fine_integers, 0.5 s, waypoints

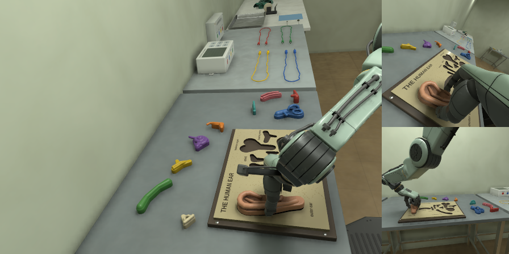R 528 314 49, 17 -2 -98, -3 -100 1, 29, tips 19 23 148, 19 87 150, 8 54 76, -13 52 67. Camera 548 853 583, 22 -84 -50, -97 -17 -14
52819,31364,4917,31140,-389,2724,2889,1877,2274,14824,1931,8730,14980,793,5415,7555,-1332,5150,6736

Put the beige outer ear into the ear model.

52834,31358,4170,31149,-355,2742,1386,1933,3512,14667,2139,7366,14734,795,5418,7547,-1331,5166,6741
